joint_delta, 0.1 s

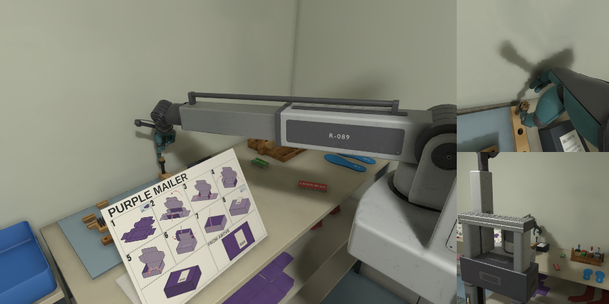R joints -18 84 298 -29 -59 68, 897 198 143, 10 14 -99, 79 -61 -1, 55, tips 15 13 122, 24 83 123, 6 83 123, -9 32 78, -18 32 70. Torso joints 706. Base. Camera -70 693 675, 66 -59 -46, -67 -74 -2

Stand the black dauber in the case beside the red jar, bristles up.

R500498499499502501499t500501500i500500500m500498500r500500499l500500500
